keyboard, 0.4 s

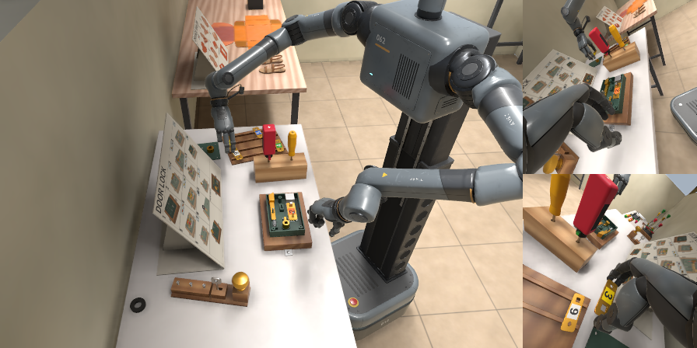R -129 901 1131, -1 100 3, 19 3 -98, 71, tips 17 4 123, 28 91 125, 6 91 124, -13 41 61. L 176 862 694, -1 100 -1, 62 0 -78, 34, tips 17 -22 124, 26 -72 124, 6 -72 125, -13 -40 66. Base. Camera 1005, 0 69 73, 100 1 0

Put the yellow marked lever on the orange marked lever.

R> d37 r18 s100 i1 e2 x15 L> x1
